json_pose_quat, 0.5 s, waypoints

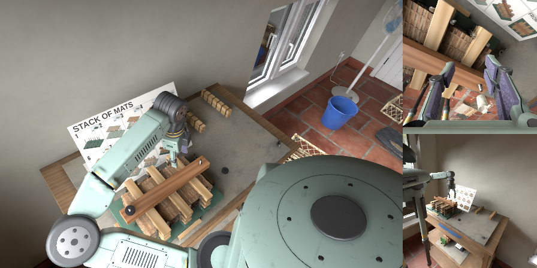R 454 -286 203, -8 -10 -99, 2 -99 10, 52. Base. Camera 294 171 891, 13 -64 -76, -94 -31 11
{"arm": {"position": [0.454, -0.286, 0.203], "rotation": [0.051, 0.998, 0.006, -0.038], "gripper": 0.052}, "base": [0.000, 0.000, 0.000]}

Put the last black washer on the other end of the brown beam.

{"arm": {"position": [0.397, -0.394, 0.153], "rotation": [0.030, 0.960, -0.280, -0.012]}}
